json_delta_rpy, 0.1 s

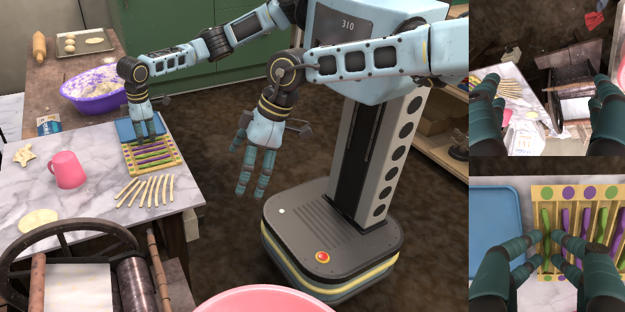R 563 -288 629, 0 0 -100, 9 100 0, 9, tips 19 -13 131, 19 13 131, -19 13 131, -19 -13 131. L 471 172 800, 31 -13 -94, 38 92 0, 112, tips 19 66 131, 19 -66 131, -19 -66 131, -19 66 131. Base. Camera 749 654 1259, -37 -70 -61, -88 47 -1

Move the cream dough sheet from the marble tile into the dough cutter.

{"right": {"position": {"x": 0.0, "y": 0.0, "z": 10.0}, "grip": 0.09}}
